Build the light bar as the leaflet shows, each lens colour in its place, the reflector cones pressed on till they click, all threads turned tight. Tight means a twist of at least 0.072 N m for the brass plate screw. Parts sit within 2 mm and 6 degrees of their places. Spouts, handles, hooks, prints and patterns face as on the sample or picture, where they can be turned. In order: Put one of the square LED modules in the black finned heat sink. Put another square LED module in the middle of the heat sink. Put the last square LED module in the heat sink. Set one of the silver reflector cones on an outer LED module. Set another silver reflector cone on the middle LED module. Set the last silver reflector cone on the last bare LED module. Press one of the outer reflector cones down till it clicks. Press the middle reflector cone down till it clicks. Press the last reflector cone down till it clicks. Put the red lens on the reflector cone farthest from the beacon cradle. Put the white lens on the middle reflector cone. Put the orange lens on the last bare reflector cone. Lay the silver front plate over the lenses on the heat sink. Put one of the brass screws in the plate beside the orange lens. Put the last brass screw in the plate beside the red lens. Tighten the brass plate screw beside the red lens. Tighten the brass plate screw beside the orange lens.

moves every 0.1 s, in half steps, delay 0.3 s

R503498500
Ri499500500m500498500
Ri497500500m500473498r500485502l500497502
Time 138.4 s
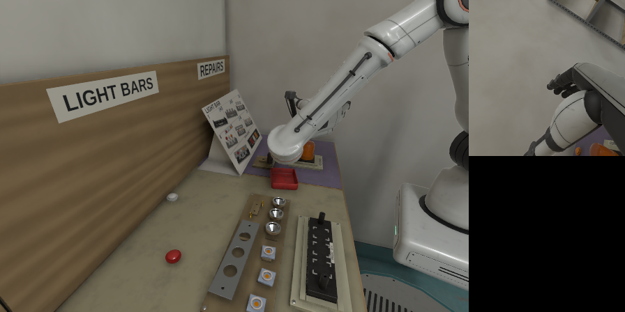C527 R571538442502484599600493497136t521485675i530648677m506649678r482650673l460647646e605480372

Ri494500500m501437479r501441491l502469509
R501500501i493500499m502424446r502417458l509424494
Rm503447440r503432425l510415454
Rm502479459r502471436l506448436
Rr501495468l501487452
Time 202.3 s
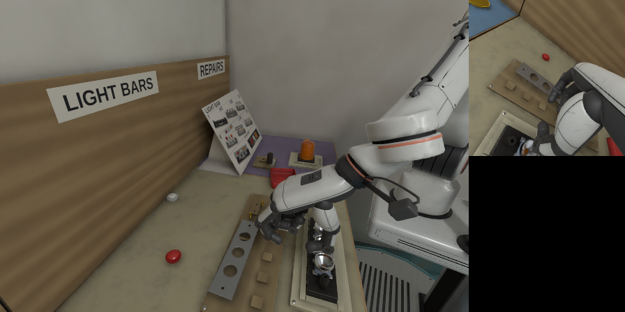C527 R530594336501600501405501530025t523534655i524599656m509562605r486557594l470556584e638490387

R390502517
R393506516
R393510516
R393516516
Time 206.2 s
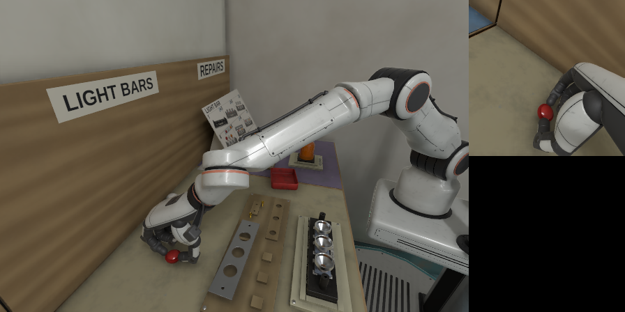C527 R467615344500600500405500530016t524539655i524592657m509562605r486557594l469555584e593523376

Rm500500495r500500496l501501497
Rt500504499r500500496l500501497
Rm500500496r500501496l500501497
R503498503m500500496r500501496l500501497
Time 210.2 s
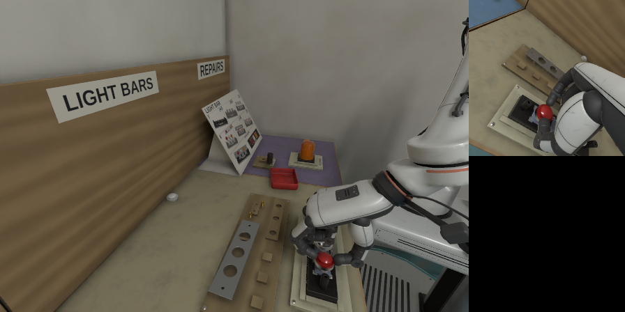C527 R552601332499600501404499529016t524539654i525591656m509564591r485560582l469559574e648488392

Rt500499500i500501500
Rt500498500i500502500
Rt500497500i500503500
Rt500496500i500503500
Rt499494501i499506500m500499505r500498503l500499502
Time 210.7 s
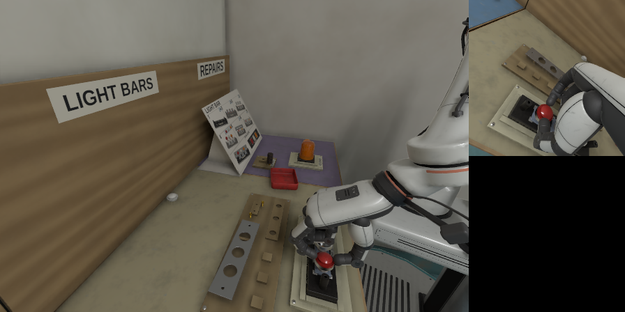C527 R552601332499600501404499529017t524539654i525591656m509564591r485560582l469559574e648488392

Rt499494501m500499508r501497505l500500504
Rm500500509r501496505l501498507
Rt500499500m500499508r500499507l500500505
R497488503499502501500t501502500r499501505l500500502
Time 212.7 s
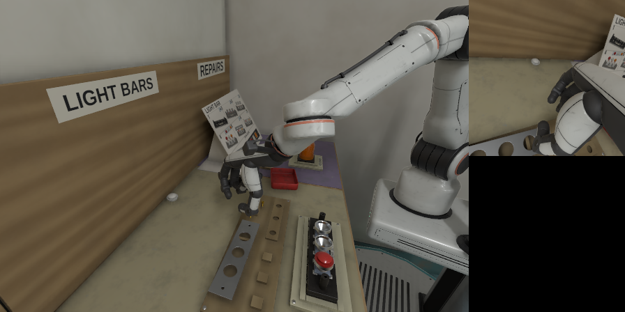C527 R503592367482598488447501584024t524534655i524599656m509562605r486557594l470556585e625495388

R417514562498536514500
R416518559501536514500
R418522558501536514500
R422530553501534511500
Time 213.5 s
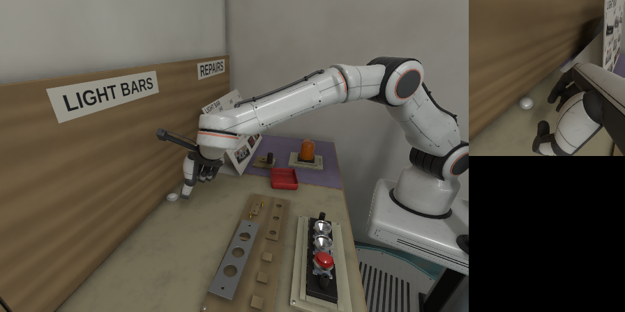C527 R464598393463593499499500600024t524534655i524599656m509562605r486557594l470556585e591521386

R497518503
hold
hold
hold
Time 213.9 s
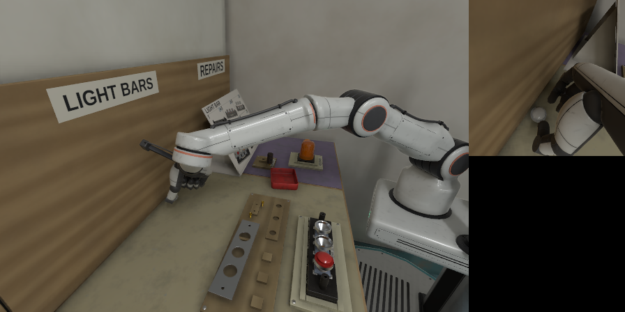C527 R455607399459591506513500599024t524534655i524599656m509562605r486557594l470556585e581537386

hold
hold
R503496500
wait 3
R492506509
R484516515
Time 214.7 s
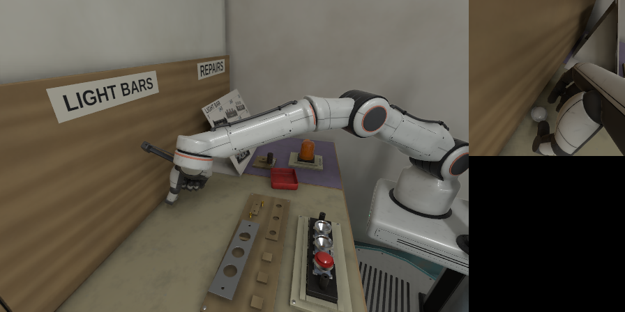C527 R455608399458590506513500599024t524534655i524599656m509562605r486557594l470556585e581537386

R487522515
R495520506500498500500
R500516503
R501516501
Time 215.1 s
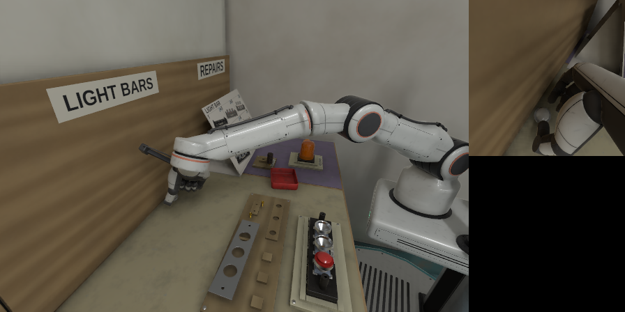C527 R452611401458591506513500599024t524534655i524599656m509562605r486557594l470556585e580541386

R503514500
R503512500
hold
R503506500
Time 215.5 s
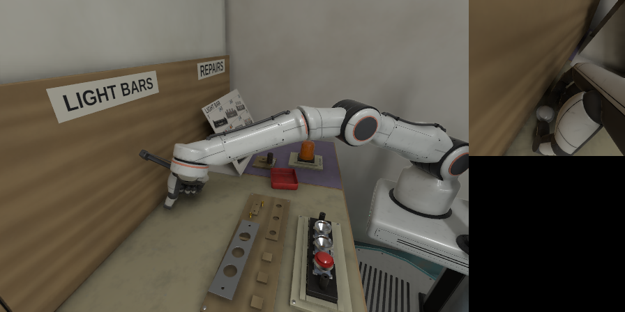C527 R451615402458591506512499599024t524534655i524599656m509562605r486557594l470556585e579543386

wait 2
R503500500
R503494500i499500501
hold
R503494500
hold
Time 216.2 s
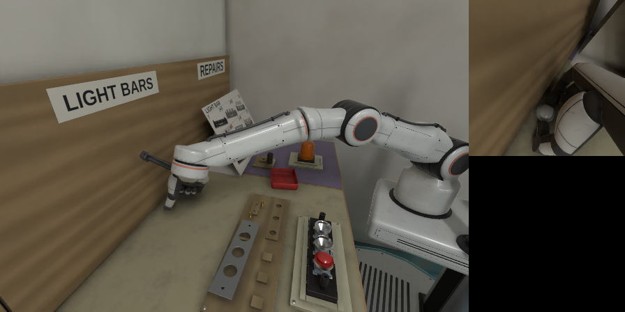C527 R451615402458591506512499599024t524534655i524599656m509562605r486557594l470556585e578544386

R503496500
Rt500504500i500497500
Rt501506500i501494500
hold
Rt500503500i501494500
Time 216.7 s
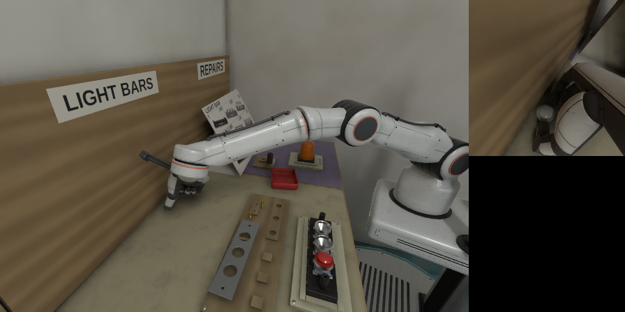C527 R451615401458591506512499599023t524535655i523598657m509562605r486557594l470556585e579543386

Rt499498500i500498500
Rt499499499i500498499m500500499r500500499l501500499
Rt500501498i500497498m500500496r500500496l501500496
Rm500500495
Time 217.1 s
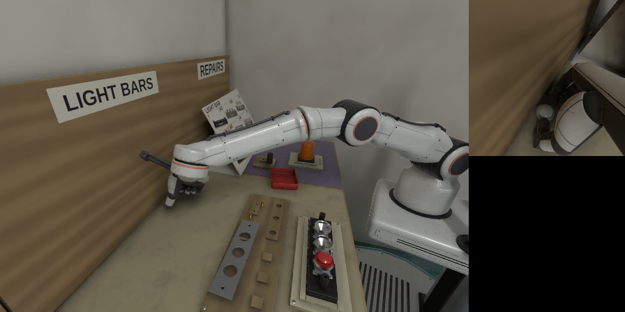C527 R451615401458591506512499599016t524539655i524593657m509562605r486557594l470556585e579543386

Rt501504499i501496499m500500495r500500496l501501496
Rm500500495r500500496l501501496
Rm500500496r500500496
R503496500m500500496r500501496l500501497
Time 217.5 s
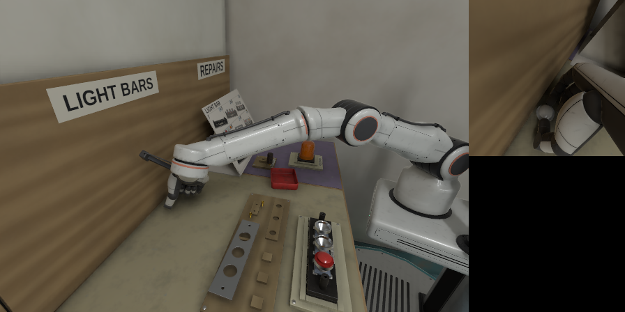C527 R451615401458591506512499599016t524539654i524592656m509562601r486557590l470556581e579543386

R506484500t500504499i500496499m500500496r500501496l500501497
R511470497500498500500m500501497
R526448486500490500500t500504499m500501497r499502498l500501498
R544434478500484500500
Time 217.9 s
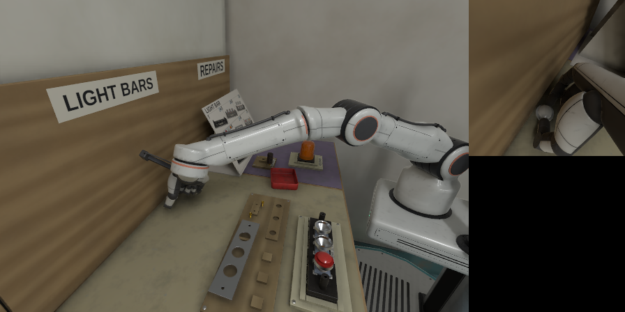C527 R451614401458591506512499599015t524539654i525591656m509562595r486557585l470557577e579543386

R558436472500480500500
R568450467500476500500t501505499m500501500r500502499
R579460461499472499500
R587464458499470499500
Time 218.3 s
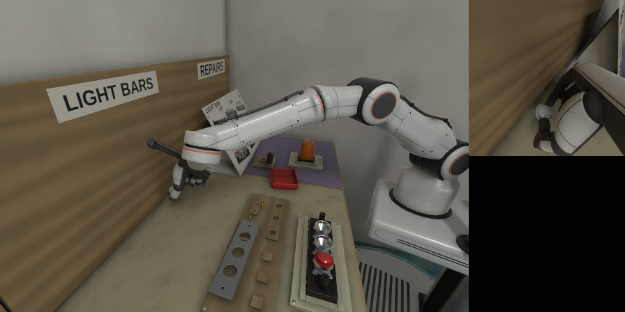C527 R458603398458591502503499600015t524540654i525590656m509563591r486559583l469559574e585530387

R590470457499468499500
R590476455500466497500
R593480454500466497500
R593482454499466499500
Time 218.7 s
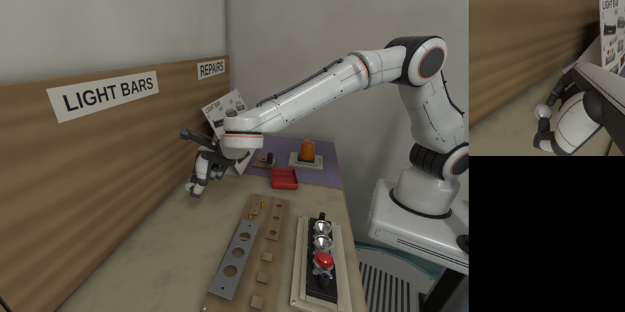C527 R477595387458590491478499598015t525540655i525590657m509564592r486560582l469559574e609504389

R593484454499466499500
R591486453500464497500
R591490453500464497500
R590492455499466499500
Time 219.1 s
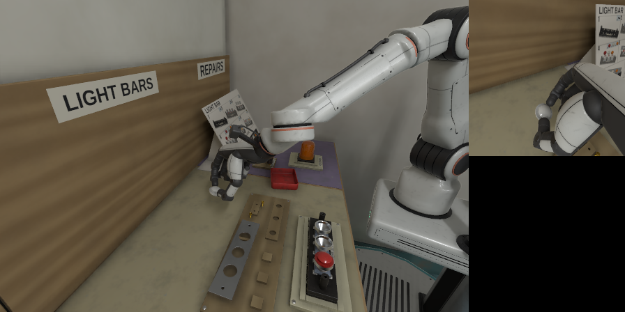C527 R494591378461590482457499590015t525540655i525590657m509564592r486560582l469559574e624495392

R590494455499466499500
R591496453500464497500
R590500452500464497500
R588502453499464499500
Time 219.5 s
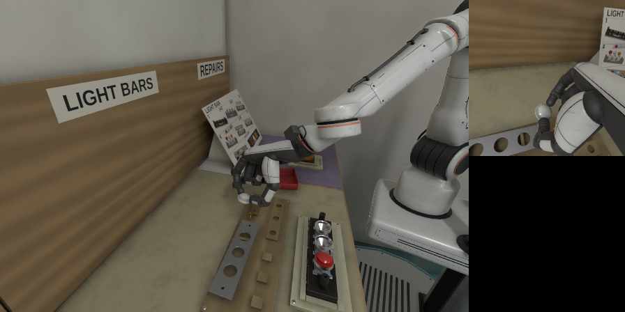C527 R514590367467590473435499576015t525540655i525590657m509564592r486560582l469559574e643488397

R588504453499464499500
R588506453500464497500
R587514452500464497500
R583522454499466499500
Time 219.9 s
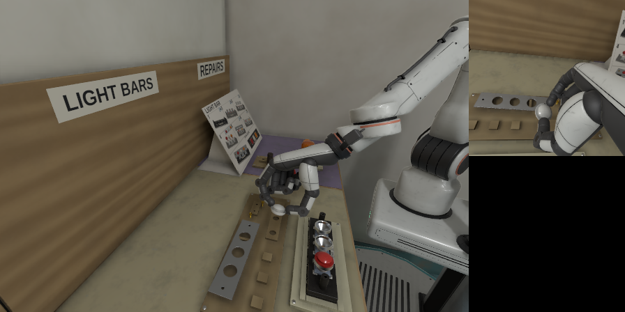C527 R537590355476591465416498554015t525540655i525590657m509564592r486560582l469559574e663486405

R565532464499472499500
R537538480500484497500
R517532491498492496500
R506516497t501503499
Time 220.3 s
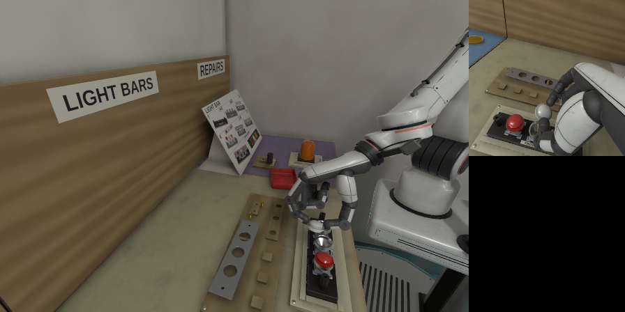C527 R553594346484591461406498534015t525540655i525590657m509564592r486560582l469559574e671487410

Rm500499501r500499501l501499501
R499498501500500500500i500497499m500499503r500499502l501499502
Rt500503499m500499504r500499503l501499503
hold
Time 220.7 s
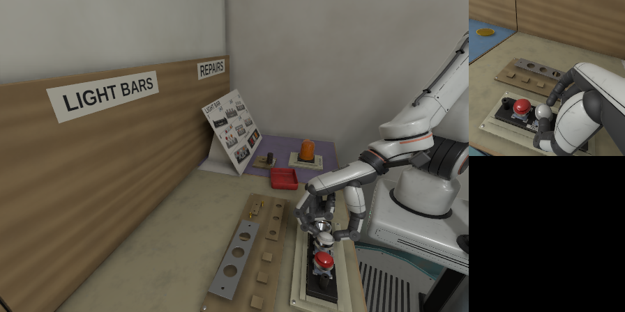C527 R557599344487591460404499529015t525540655i525590657m509564592r486560582l469559574e671487410

hold
hold
hold
R500500503
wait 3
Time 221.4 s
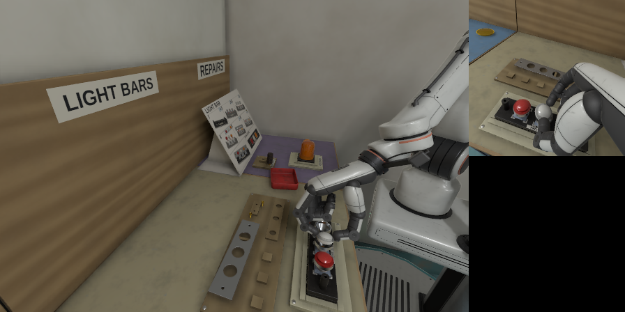C527 R556599344487591460404499529015t525540655i525590657m509562596r486559585l470557577e671487410

R502502504
R502504504
R500506503
R501508501
R501510501
R501510501
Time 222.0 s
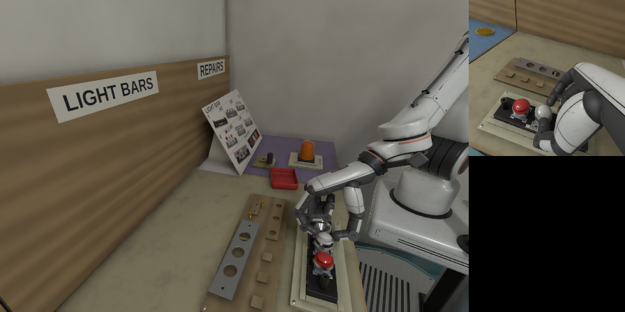C527 R556600345487591460404499529015t525540655i525590657m509562596r486559585l470557577e670487410

hold
hold
hold
R503500503
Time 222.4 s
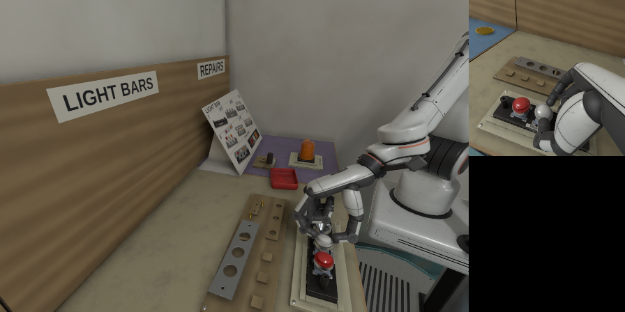C527 R556602345487591460404499529015t525540655i525590656m509562596r486559585l470557577e669487409

R501496501503500500500m500500499r500500499l500500499
R500494503508500497500t500505498i501496499m500500498r500501498
R499494501515500495500m500501497r499501497l500501498
R499494499521500492500
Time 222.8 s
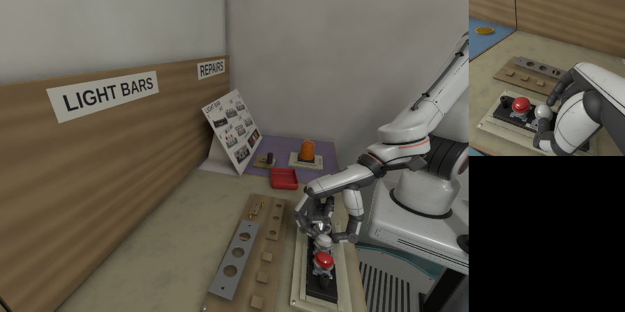C527 R556601345487591461404499529015t525540655i525590656m509562596r486559585l470557577e669487409

R500496497525500490500t500504499i500496499m500501498
R500498497521500492500
R501500499515500495500
R501504501
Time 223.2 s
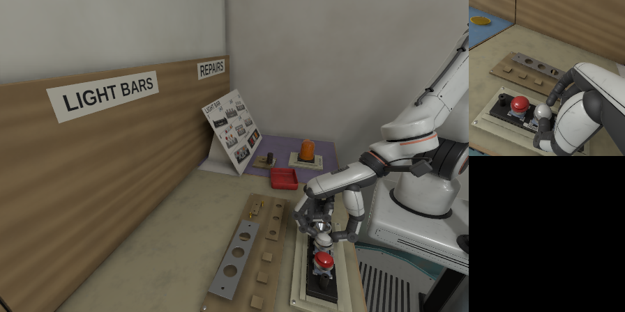C527 R556601345491596472404500529015t525540655i525590657m509563593r485560582l469558575e667486408

R501506501t500503499i500498499m500499501
R501504501500498500500m500499502r500500501l501499501
Rm500499503r500499502l501499502
Rm500500503r500499502
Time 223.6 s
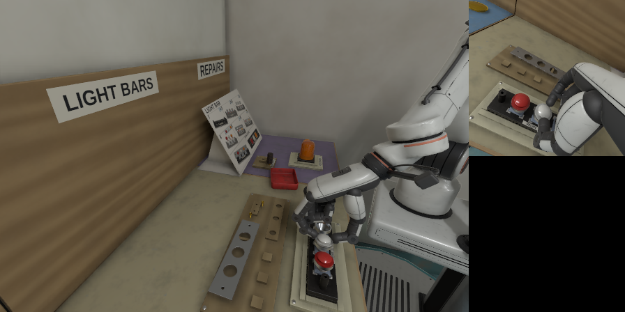C527 R556601345494598482404500529015t525540655i525590657m509564592r485560582l469558575e663486406

hold
hold
Rt500501500i500499500m500500499
Rt500499500i500501500
Rt500498500i500502500
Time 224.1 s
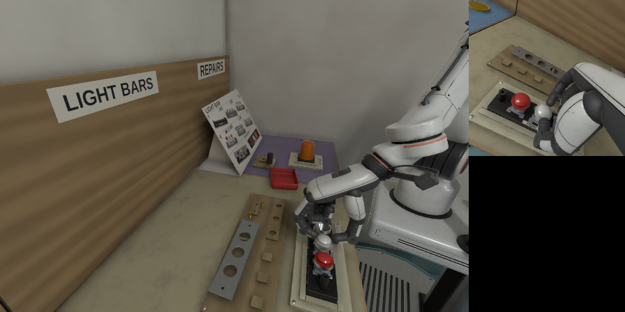C527 R556601345494598482404500529015t524540655i525590656m509563596r486559585l469557577e663486406

Rt500497500i500503500
Rt500497500i500503500
Rt499495500i499508501m500499502r500500501l500500501
Ri498509501m500499506r500498504l501498503
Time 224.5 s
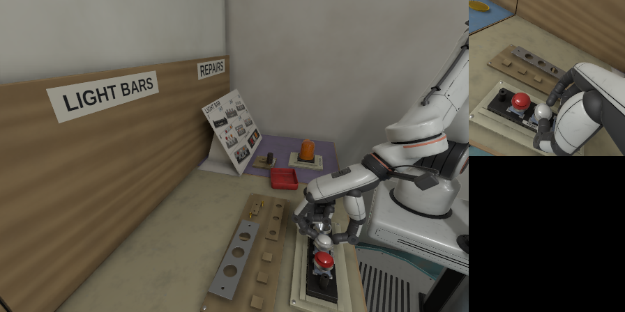C527 R556602345494598482404500529016t524539655i525591656m509563595r486559585l469557577e663486406

Rt499498500i498508500m500499508r500498506l501498504
Ri500502500m500500507r500499506l501498504
R500496503i500498500r500500503
R500478506m499500502r500500503l501500502
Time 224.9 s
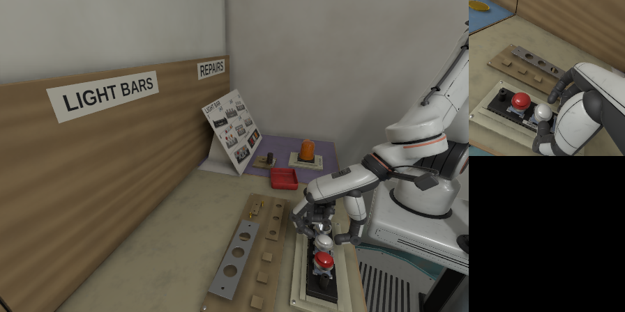C527 R556602345494598482404500529025t524534655i523600657m509562599r486558587l469556579e663486406

R503458511l500501502
R507434528503498500500m500500501
R509422546507498498500l500501501
R513424566508496497500
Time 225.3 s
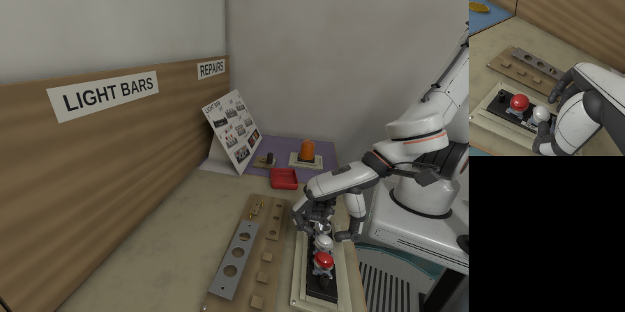C527 R556599346494598482404500529025t523534655i523599657m509561604r486557593l470555583e664486406

R519436580510494498500l501500501
R521448590511494497500
R520458594511496497500
R520464600514496496500
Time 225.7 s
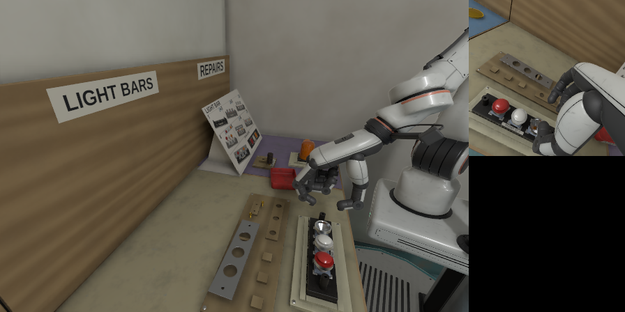C527 R560582360496599487403500526025t523534655i523599657m509562605r486557593l470556584e680489415

R522470601514494496500
R522476601514494496500
R523480599514494496500
R518486573511496499500
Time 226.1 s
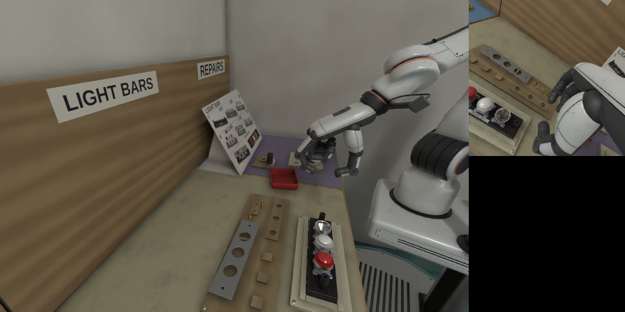C527 R564575378498600494403500523025t523534655i523599657m509562605r486557594l470555585e691493416

R507494534
R500500508
hold
hold
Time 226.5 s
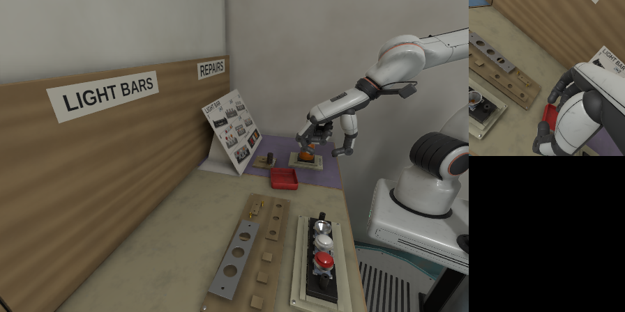C527 R568571395499600500402499519025t523534655i523599657m509562605r486557594l470555585e703497410

hold
R481500524501500499500
R461502549504500498500
R448504572506498500500
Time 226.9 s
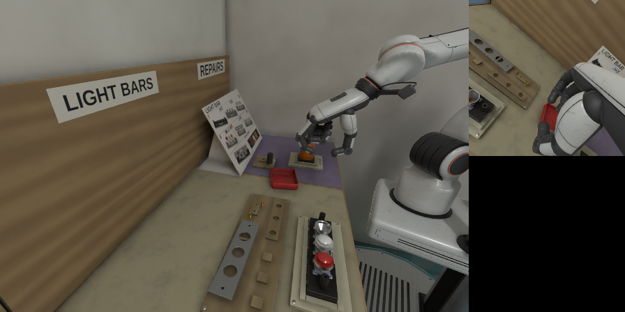C527 R568572396500600501402499519025t523534655i523599657m509562605r486557594l470555585e703497410

R446504586507496501500
R455502597509496502500
R465504604511498502500
R480504609513498501500
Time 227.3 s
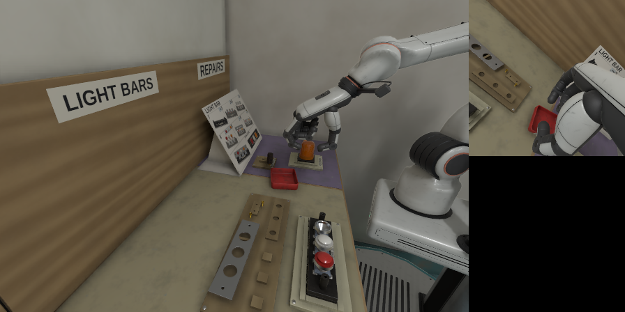C527 R560572407501600504401501517025t523534655i523599657m509562605r486557594l470555585e696494404

R491502611513496501500
R505502610514494502500
R518504608516496501500
R525504606516496501500
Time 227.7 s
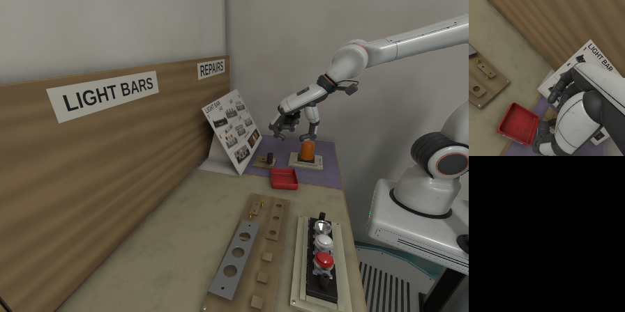C527 R553573429502599511401500514025t523534655i523599657m509562605r486557594l470555585e684490398

R531504606516496501500
R536508606514496499500
R540510601514496499500
R547510600515494498500
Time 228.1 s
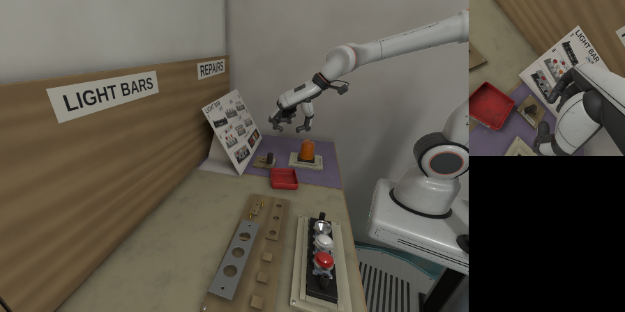C527 R556574452501598519400499509025t523534655i523599657m509562605r486557594l470555585e678488394

R551510598515494498500
R553512597515496498500
R554514592514496499500
R557518592513496498500
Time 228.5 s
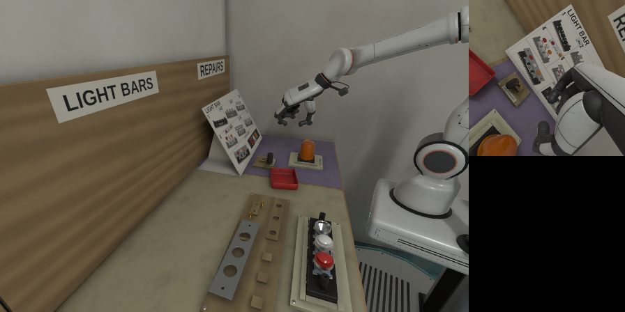C527 R566576477500596530400498504025t523534655i523599657m509562605r486557594l470555585e671487393

R557526589514496496500
R559536584514496496500
R562548575514496496500
R564560566514496496500
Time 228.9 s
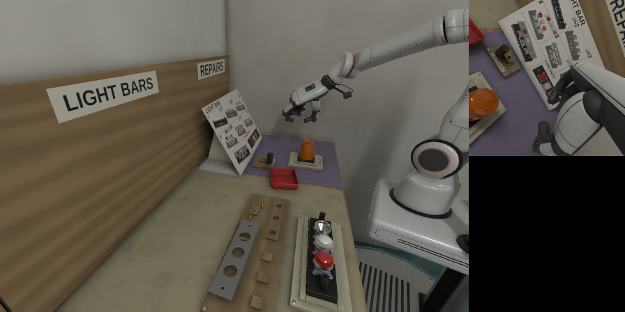C527 R576579494498593537400498500025t523534655i523599657m509562605r486557594l470555585e666487395

R564570558513496498500
R559576551511496497500
R552578541511496497500
R534570525
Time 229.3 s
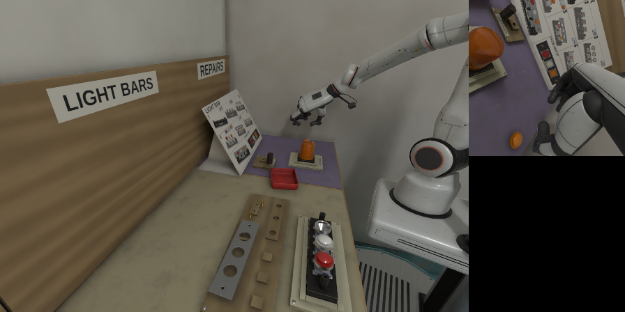C527 R589590511498589545400499496025t523534655i523599657m509562605r486557594l470555585e660486402

R517554510
R504528501
hold
R500498497501500499500
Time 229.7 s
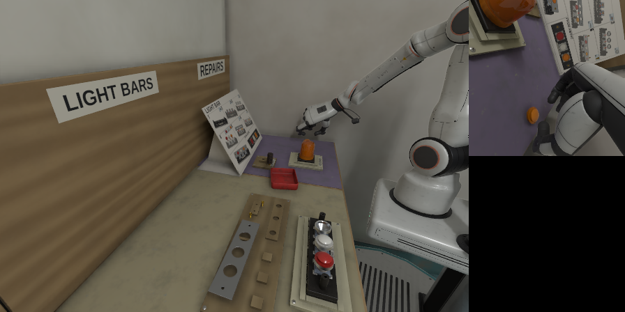C527 R597605519497587550400500494025t523534655i523599657m509562605r486557594l470555585e657487414

hold
R499500501
R493508510
R491518519
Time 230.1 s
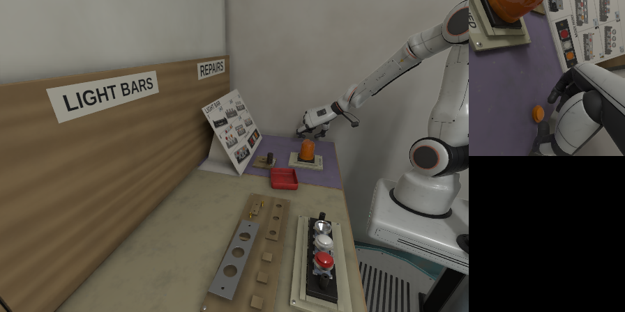C527 R598608519497586550400501494025t523534655i523599657m509562605r486557594l470555585e656487416

R495524514
R497524506
R500518500
R500516500
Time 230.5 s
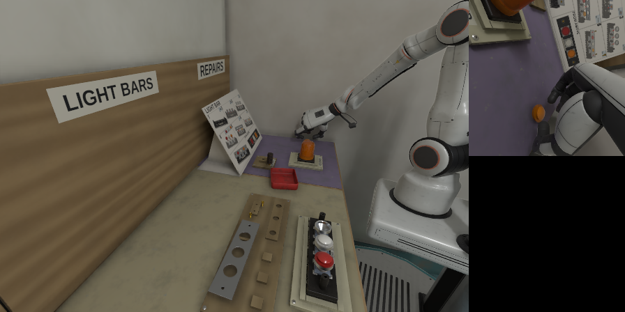C527 R596610522498587550400501494025t523534655i523599657m509562605r486557594l470555585e655488419

R501514499
R501512499
R501508499
hold
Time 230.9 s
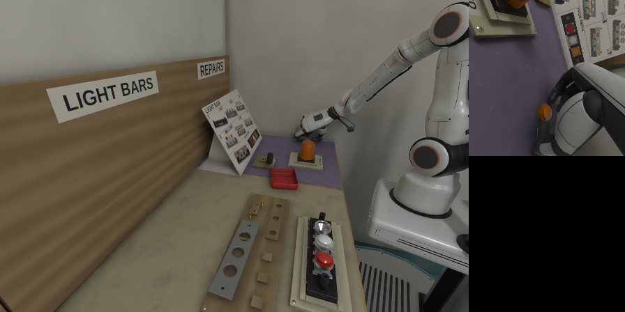C527 R596615523497586550400501494025t523534655i523599657m509562605r486557594l470555585e654489423

hold
R501502496
R501498496t501501500
R501496499
R501498499
